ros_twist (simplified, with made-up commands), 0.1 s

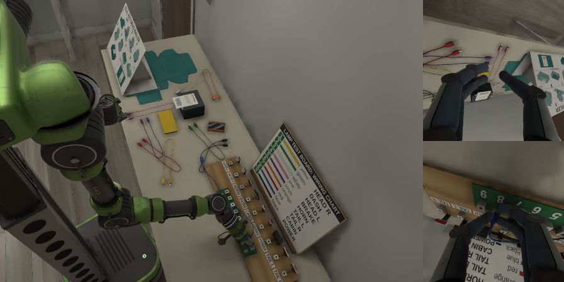R 466 -487 45, 35 -32 -88, 5 95 -32, 5, tips 0 -8 146, 12 17 147, -12 11 145. L 340 257 167, 40 27 -88, 6 95 32, 18, tips 0 18 145, 12 -17 146, -12 -17 146. Base. Camera 37 -678 1252, 40 43 -81, 79 -60 7

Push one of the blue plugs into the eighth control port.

right_twist: {linear: {x: 0.000, y: 0.000, z: 0.000}, angular: {x: 0.00, y: 0.00, z: 0.00}}
right_gripper: {position: 0.000}
right_thumb: {thumb_x: 0.000, thumb_y: -0.064, thumb_z: 0.030}
right_index: {index_x: 0.000, index_y: 0.000, index_z: 0.000}
right_middle: {middle_x: 0.000, middle_y: 0.097, middle_z: 0.059}
left_twist: {linear: {x: 0.000, y: 0.000, z: 0.000}, angular: {x: 0.00, y: 0.00, z: 0.00}}
left_gripper: {position: 0.018}
left_thumb: {thumb_x: 0.000, thumb_y: 0.000, thumb_z: 0.000}
left_index: {index_x: 0.000, index_y: 0.000, index_z: 0.000}
left_middle: {middle_x: 0.000, middle_y: 0.000, middle_z: 0.000}
cmd_vel: {linear: {x: 0.000, y: 0.000}, angular: {z: 0.00}}
